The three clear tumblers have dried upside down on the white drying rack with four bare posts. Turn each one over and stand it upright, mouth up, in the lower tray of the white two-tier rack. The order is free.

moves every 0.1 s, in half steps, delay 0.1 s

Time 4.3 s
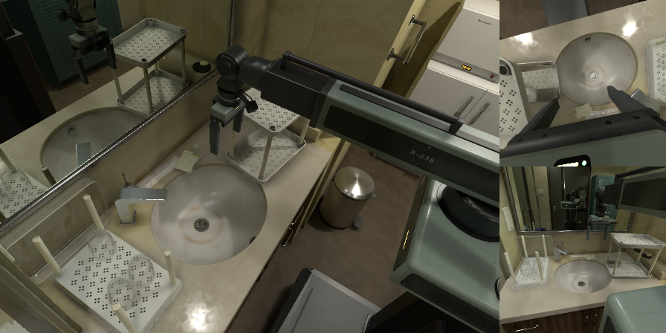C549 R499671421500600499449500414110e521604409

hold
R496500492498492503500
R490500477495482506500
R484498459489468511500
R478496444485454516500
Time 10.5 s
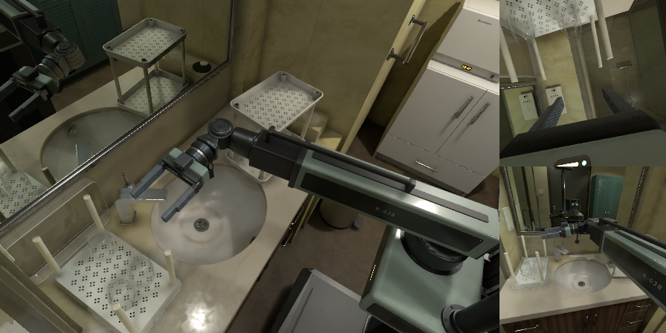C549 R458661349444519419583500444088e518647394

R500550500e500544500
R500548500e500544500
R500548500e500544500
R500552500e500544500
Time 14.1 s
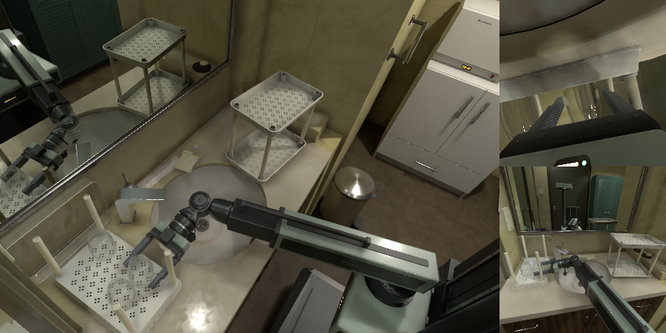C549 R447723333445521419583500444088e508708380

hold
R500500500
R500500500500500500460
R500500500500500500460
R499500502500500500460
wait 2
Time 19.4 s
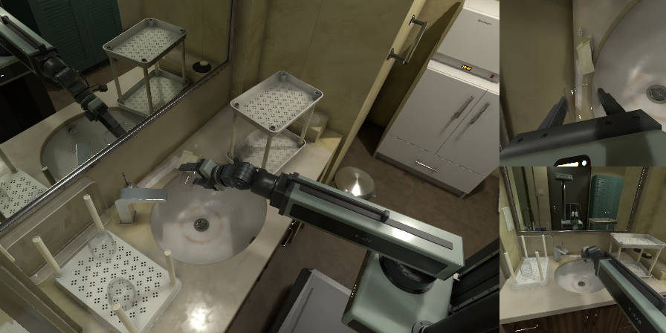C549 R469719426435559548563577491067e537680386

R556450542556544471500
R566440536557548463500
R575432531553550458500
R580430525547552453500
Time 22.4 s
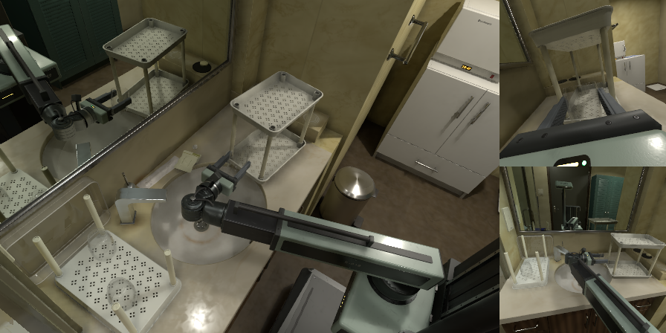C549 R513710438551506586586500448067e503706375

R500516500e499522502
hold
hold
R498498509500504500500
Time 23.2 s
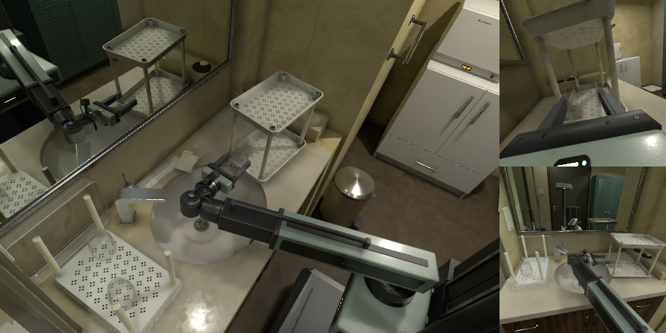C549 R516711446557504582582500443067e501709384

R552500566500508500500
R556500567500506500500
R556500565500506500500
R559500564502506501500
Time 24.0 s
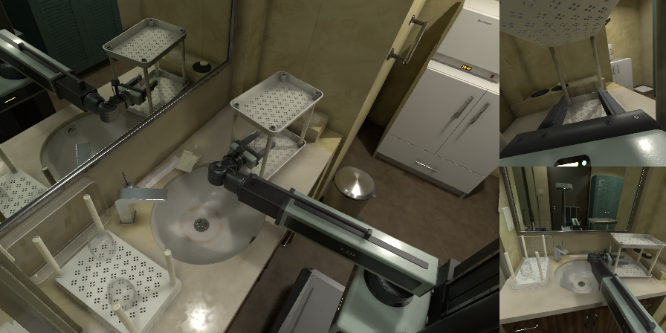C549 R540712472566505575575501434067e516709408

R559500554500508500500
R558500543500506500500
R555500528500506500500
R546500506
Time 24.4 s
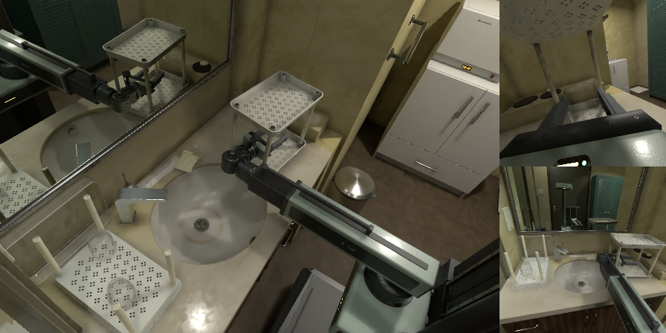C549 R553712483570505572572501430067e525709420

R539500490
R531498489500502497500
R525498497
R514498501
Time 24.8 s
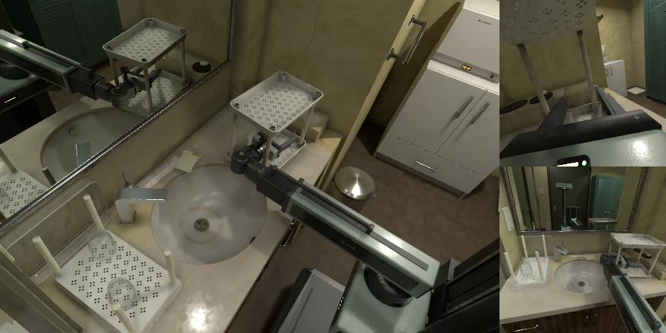C549 R561712482571505570570500429067e534709420

hold
hold
hold
R500502500
R500510500e500512500
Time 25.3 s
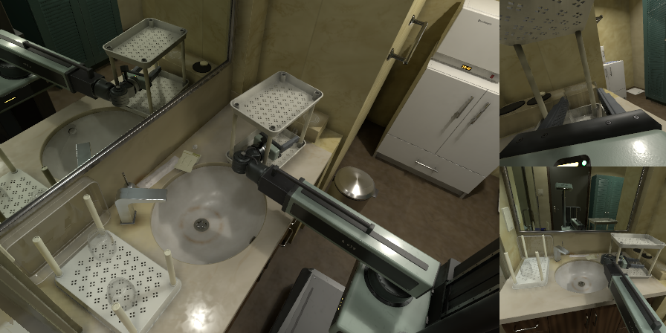C549 R562712482571505570570500429067e534709420

R500526500e500528500
R498540499e500540500
R500544500e500544500
R500536500e500536500
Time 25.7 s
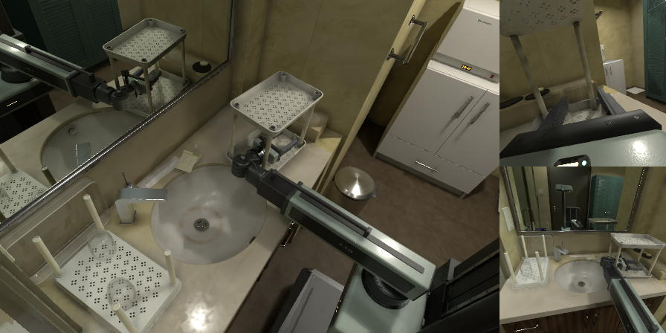C549 R562718482571504570570500429067e534714420

R500520500e500520500
hold
R500502500499500502500
hold
hold
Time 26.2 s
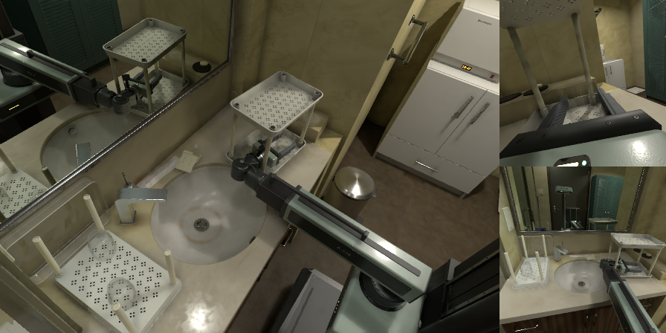C549 R562721482571504570570500429067e534719420

R500508500498500503509
R500512500496500505500
R500516500495500503500
R500518503493500505500
R498512499
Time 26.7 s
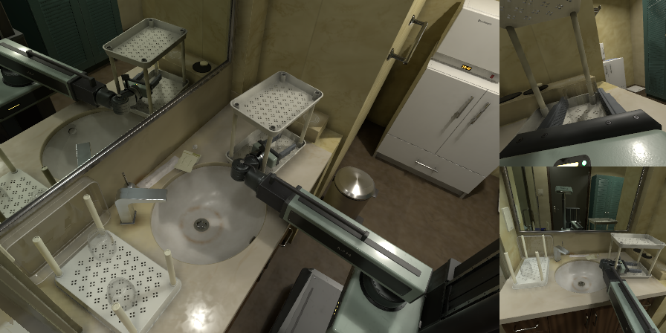C549 R562723482571506570570500429067e534719420

R493508492496500502500
R490506490496500502500
R489506491
R489508491
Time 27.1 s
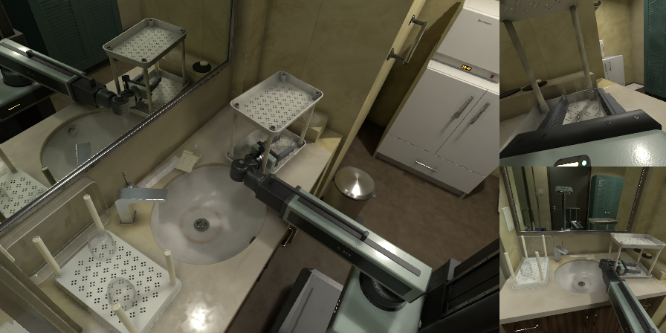C549 R560724480571509570570500429067e533718419

R490508490499500502500
R493506492
R497504498
hold
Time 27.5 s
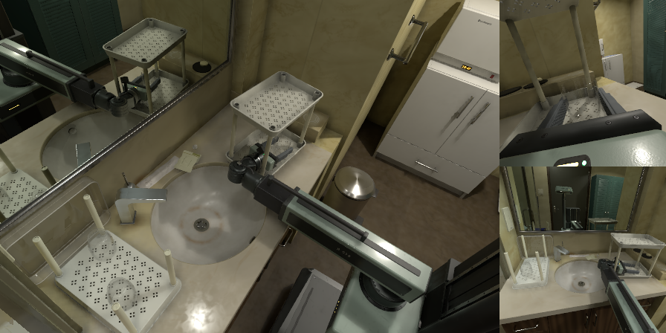C549 R559725479571509570570500429067e532719418

hold
R500500500500500500500
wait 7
R500502500500500500515
R498502499
hold
hold
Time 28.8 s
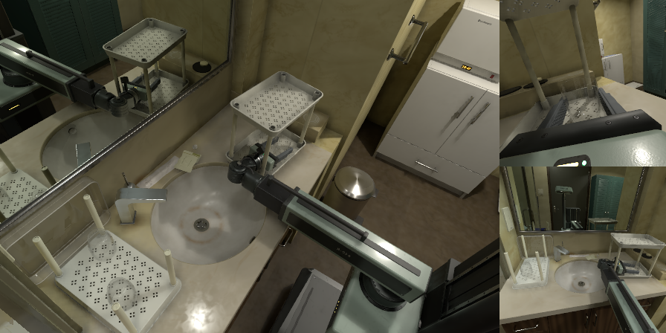C549 R559725479571509570570500429081e532719417

R500500500
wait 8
R497480500505500494500
R496460499511502486500
R490440500516506480500
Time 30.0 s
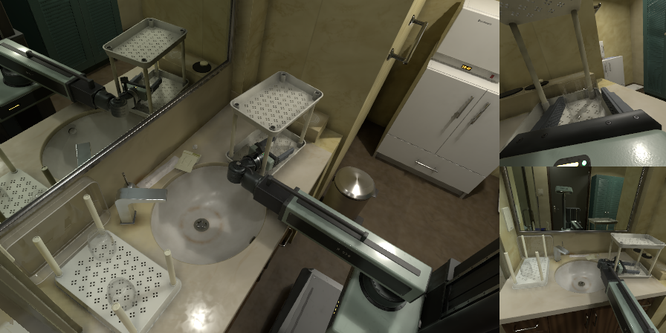C549 R558721479571503570570499429082e531719417

R486424499518508474500
R474416495521508470500
R460416486522506472500
R443430473523498480500
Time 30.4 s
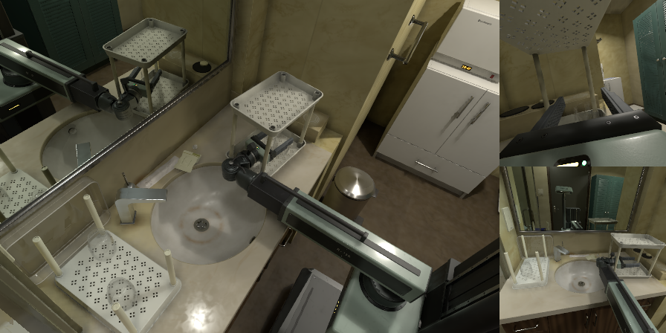C549 R553705478573480565565496425082e524719420

R433446460521490489500
R428462449518484494500
R428474443512482497500
R430482437510482500500
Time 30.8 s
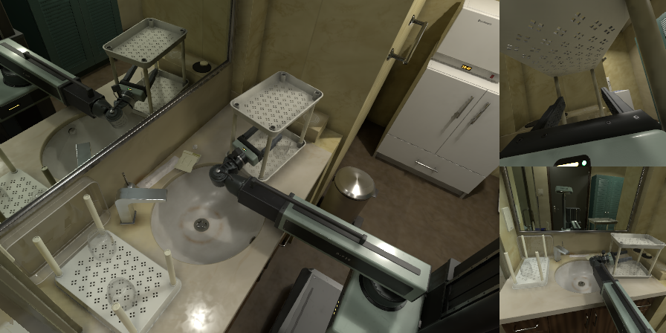C549 R537697467565468569573501431082e515719409

R433488437507484501500
R436492436504486501500
R440496435504486501500
R444500433502486501500
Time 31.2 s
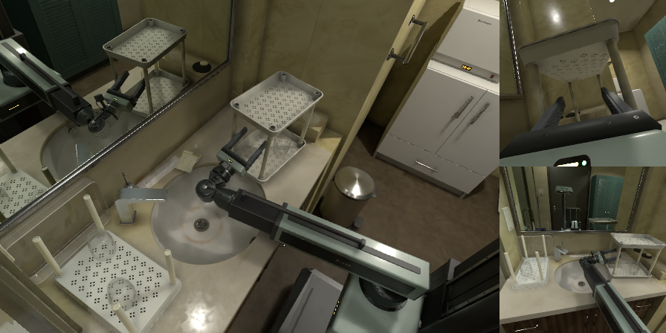C549 R523696453557465574580505441082e508719394

R445506434499486502500
R450518438492488504500
R458532444488490506500
R479546465481494508500
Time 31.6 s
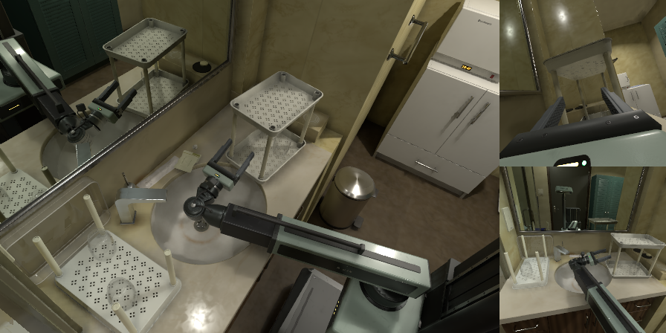C549 R511700440551471581585504448082e502719379

R500552487477498507500
R511546499479502504500
R512534501485502503500
R506520502490502503500
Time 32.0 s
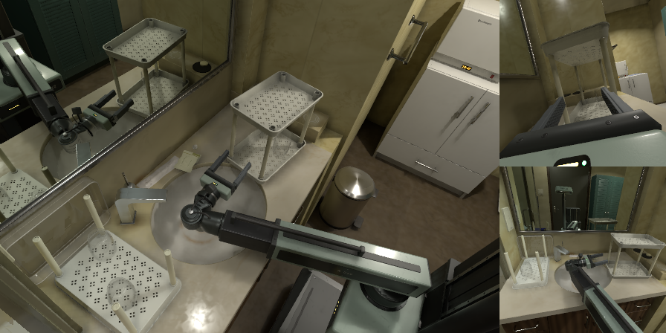C549 R512709438552485584585500448082e502719376

R502508501
hold
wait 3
R500496500
R500488500e500488500
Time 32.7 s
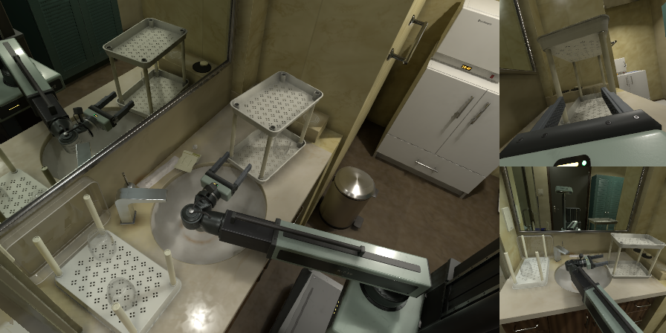C549 R513710438552486584585500447082e502719376

R500474500e500476500
R500462500e500464500
R500450500e502458501
R500442500e502456501
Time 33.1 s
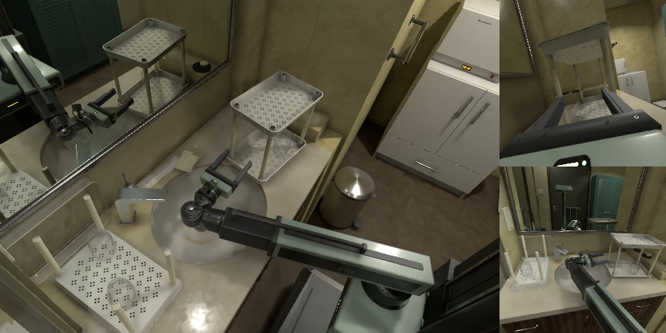C549 R513705438552486584585500447082e502714376

R500444500e502456501
R500448500e502456501
R500450500e500456500
R500450500e502456501
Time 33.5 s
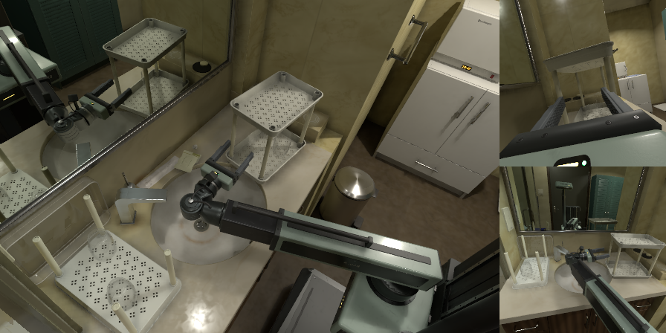C549 R512694438552485584585500447082e502704376

R500448500e502456501
R500450500e502456501
R500452500e500456500
R500452500e501456498
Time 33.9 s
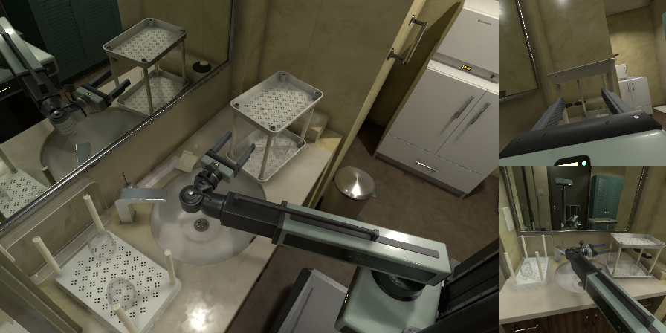C549 R512684439552485584585500447082e502694376

R501452498e501456498
R501456498e501456498
R500466500e500460500
R500480500499500502500e500476500
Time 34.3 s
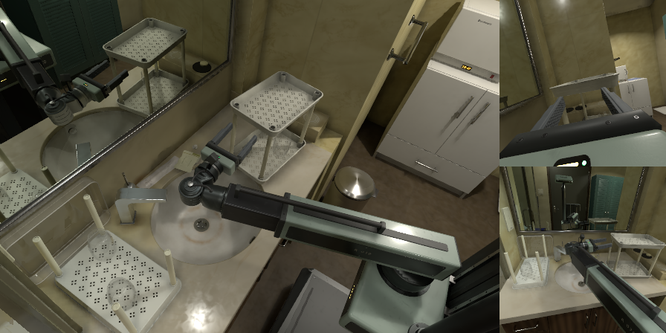C549 R513674438552485584585500447082e502684376

hold
R500500500
hold
hold
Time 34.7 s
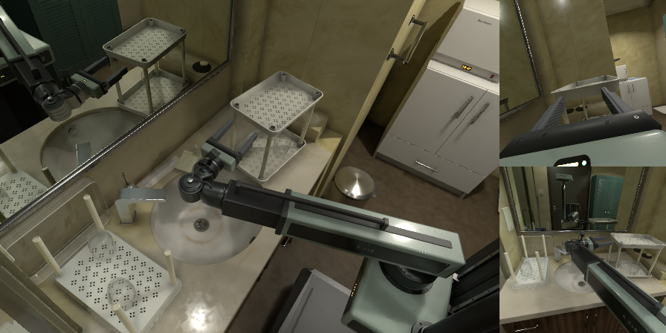C549 R513672438552486584585500447082e502681376

R487514500497488510512
R472532501495476522500
R458552498492462537500
R446568498485454544500
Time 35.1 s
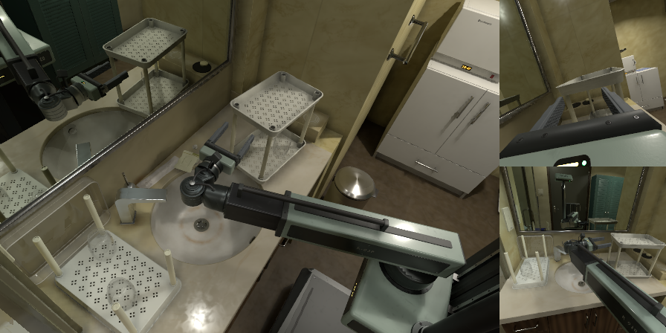C549 R508676439543493590590509458094e504681373

R437578493479448550500
R428584491471444553500
R427586489465446551500
R427586483457446548500
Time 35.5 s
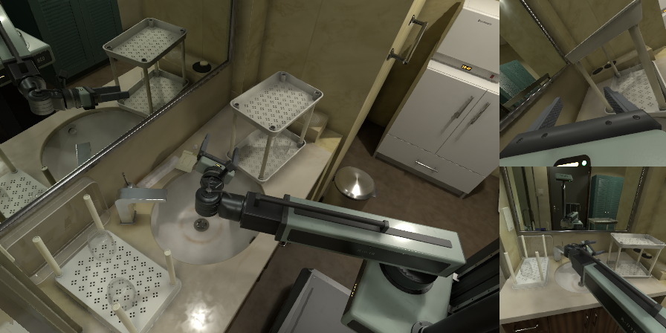C549 R494693438503517598591541490094e515681367

R426586477453446544500
R425580472448448540500
R428574466444450535500
R433564460442450531500
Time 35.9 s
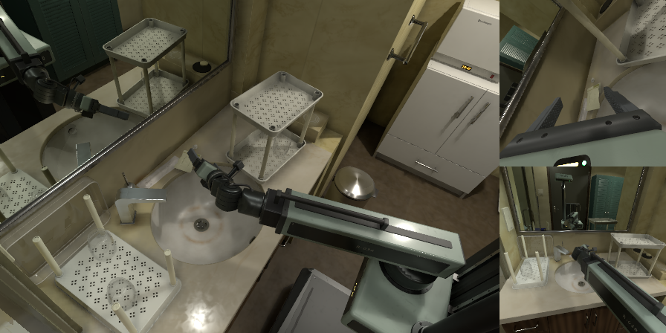C549 R478710433459543581574567502094e528681371

R442546454445452525500
R452530452447456525500
R460512448449458523500
R466494443451460523500
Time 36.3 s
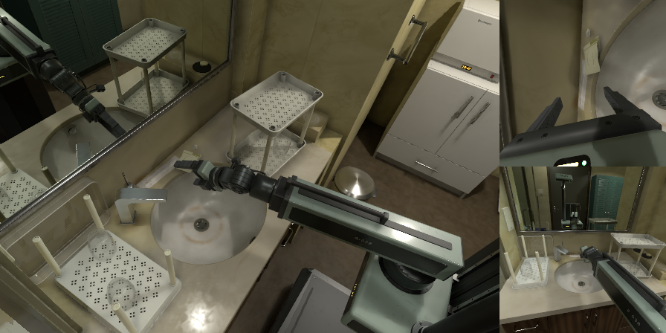C549 R465718421426556537558581493094e538681387

R475478435452462526500
R481462424448462528500
R487450413442462525500
R490440406437462522500
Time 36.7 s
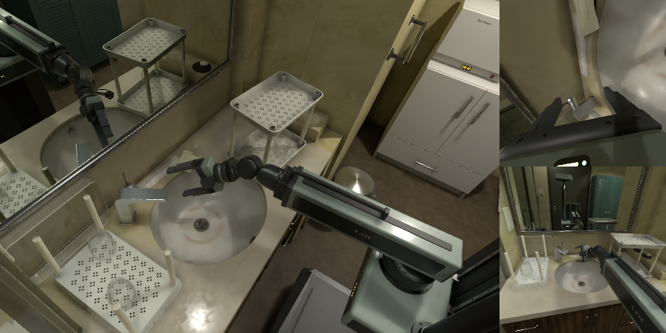C549 R460713408412548501546586477094e541681394

R492436394435462515500
R493438390434462506500
R490446383432462495500
R487454380436462485500
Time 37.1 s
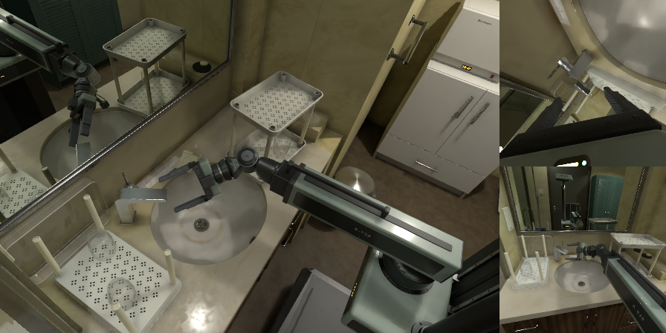C549 R458701385414530459549572450094e539681400

R484462378440462476500
R483470377445464469500
R480476380452466464500
R479482381457468461500
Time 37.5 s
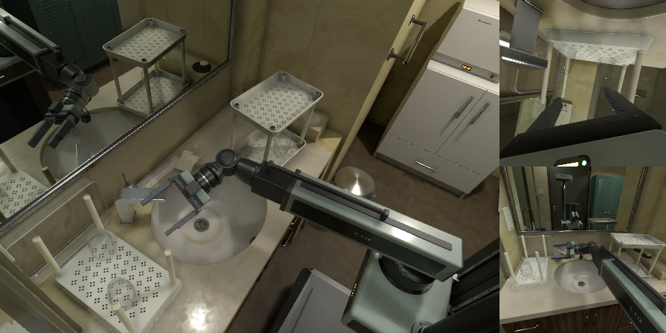C549 R454694359433519428573536441094e524681397

R479488397467472464500
R480492413478478470500
R482494435488486480500
R486496453493492489500
